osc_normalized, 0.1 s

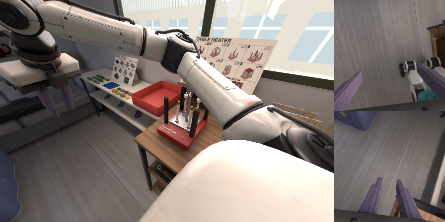R 577 -62 296, 38 12 -92, 31 -95 0, 33. L 380 331 394, 0 0 -100, 0 -100 0, 128. Base. Head -49 37. Camera 127 -65 510, 53 -60 -60, -75 -66 0

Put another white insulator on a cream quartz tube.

[0.001, -0.004, 0.000, 0.000, 0.000, 0.000, 0.49, 0.001, -0.004, -0.002, 0.000, 0.000, 0.000, -1.00, 0.001, 0.000, -0.056, 0.000, 0.000]
